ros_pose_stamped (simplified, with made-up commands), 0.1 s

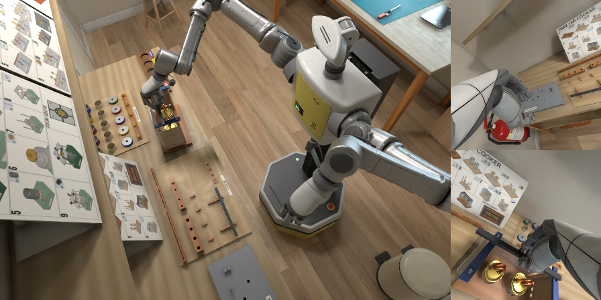R 659 -374 1086, -3 3 -100, 99 -12 -3, 7, tips 16 37 135, 26 60 136, 7 61 135, -12 47 60. L 426 360 1255, 0 0 -100, -96 -26 0, 35, tips 14 -25 134, 26 -77 136, 7 -77 135, -11 -43 71. Base. Camera 659 554 2061, -15 -50 -85, -90 42 -8
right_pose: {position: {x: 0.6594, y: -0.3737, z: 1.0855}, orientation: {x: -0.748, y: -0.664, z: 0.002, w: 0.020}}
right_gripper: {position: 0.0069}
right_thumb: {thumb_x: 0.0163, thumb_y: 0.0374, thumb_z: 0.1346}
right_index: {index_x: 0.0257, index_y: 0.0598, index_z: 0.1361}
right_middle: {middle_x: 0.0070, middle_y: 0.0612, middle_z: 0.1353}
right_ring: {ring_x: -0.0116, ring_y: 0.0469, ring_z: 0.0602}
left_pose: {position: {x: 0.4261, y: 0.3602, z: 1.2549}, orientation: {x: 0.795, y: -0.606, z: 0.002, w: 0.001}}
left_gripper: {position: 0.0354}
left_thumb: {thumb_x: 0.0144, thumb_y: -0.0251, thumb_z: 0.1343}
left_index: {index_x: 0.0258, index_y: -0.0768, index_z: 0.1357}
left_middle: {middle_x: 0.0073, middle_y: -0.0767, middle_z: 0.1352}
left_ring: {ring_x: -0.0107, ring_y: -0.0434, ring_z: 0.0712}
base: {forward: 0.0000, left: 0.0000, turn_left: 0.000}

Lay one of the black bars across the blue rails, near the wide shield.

right_pose: {position: {x: 0.6622, y: -0.4003, z: 1.0867}, orientation: {x: -0.748, y: -0.663, z: 0.002, w: 0.018}}
right_gripper: {position: 0.0000}
right_thumb: {thumb_x: 0.0173, thumb_y: 0.0554, thumb_z: 0.1286}
right_index: {index_x: 0.0235, index_y: 0.0486, index_z: 0.1320}
right_middle: {middle_x: 0.0060, middle_y: 0.0547, middle_z: 0.1319}
right_ring: {ring_x: -0.0111, ring_y: 0.0462, ring_z: 0.0603}
left_pose: {position: {x: 0.4260, y: 0.3606, z: 1.2548}, orientation: {x: 0.795, y: -0.606, z: 0.002, w: 0.001}}
left_gripper: {position: 0.0351}
left_thumb: {thumb_x: 0.0138, thumb_y: -0.0251, thumb_z: 0.1343}
left_index: {index_x: 0.0258, index_y: -0.0759, index_z: 0.1356}
left_ring: {ring_x: -0.0106, ring_y: -0.0434, ring_z: 0.0713}
base: {forward: -0.0001, left: 0.0001, turn_left: 0.000}
